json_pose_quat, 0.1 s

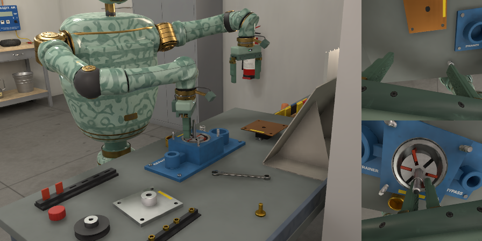R 464 28 83, -1 1 -100, 65 -76 -1, 13. L 420 362 212, 0 0 -100, -17 -99 0, 103. Base. Camera 1332 -673 491, -75 58 -31, 62 78 -4
{"right": {"position": [0.464, 0.028, 0.083], "rotation": [0.004, -0.939, -0.345, 0.003], "gripper": 0.013}, "left": {"position": [0.420, 0.362, 0.212], "rotation": [0.001, -0.996, 0.084, 0.001], "gripper": 0.103}, "base": [0.000, 0.000, 0.000]}

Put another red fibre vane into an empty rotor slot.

{"right": {"position": [0.464, 0.028, 0.084], "gripper": 0.018}, "base": [0.000, 0.000, -0.001]}
